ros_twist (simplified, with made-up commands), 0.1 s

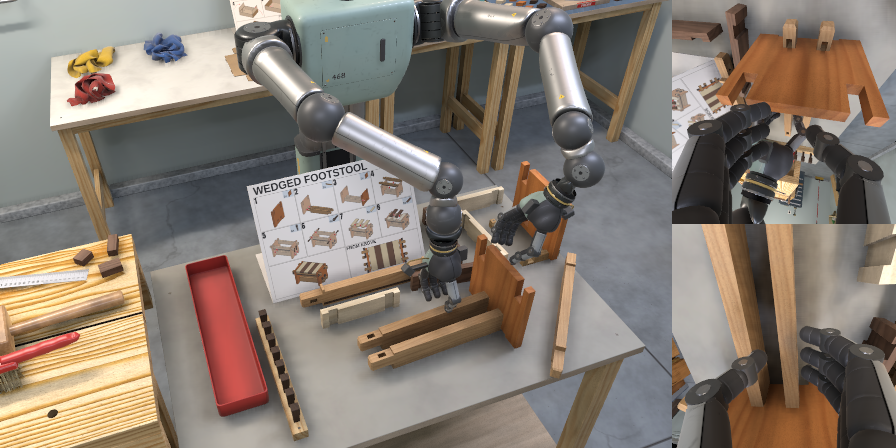R 643 11 945, 10 3 -99, -99 -5 -10, 33, tips 0 -27 145, 23 24 146, 0 24 147, -23 24 147. L 660 153 1076, -15 -48 -87, 99 -3 -15, 36, tips 0 32 147, 23 -22 147, 0 -22 147, -23 -22 147. Base. Camera 1476 -503 1995, -72 23 -65, 33 94 -3

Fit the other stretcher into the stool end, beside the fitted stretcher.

right_twist: {linear: {x: 0.000, y: 0.000, z: 0.000}, angular: {x: 0.00, y: 0.00, z: 0.00}}
right_gripper: {position: 0.033}
right_thumb: {thumb_x: 0.000, thumb_y: 0.000, thumb_z: 0.000}
right_index: {index_x: 0.000, index_y: 0.000, index_z: 0.000}
right_middle: {middle_x: 0.000, middle_y: 0.000, middle_z: 0.000}
right_ring: {ring_x: 0.000, ring_y: 0.000, ring_z: 0.000}
left_twist: {linear: {x: -0.142, y: 0.153, z: 0.102}, angular: {x: 0.39, y: 0.20, z: 0.71}}
left_gripper: {position: 0.044}
left_thumb: {thumb_x: 0.000, thumb_y: -0.053, thumb_z: -0.011}
left_index: {index_x: 0.000, index_y: 0.000, index_z: 0.000}
left_middle: {middle_x: 0.000, middle_y: 0.000, middle_z: 0.000}
left_ring: {ring_x: 0.000, ring_y: 0.000, ring_z: 0.000}
cmd_vel: {linear: {x: 0.000, y: 0.000}, angular: {z: 0.00}}
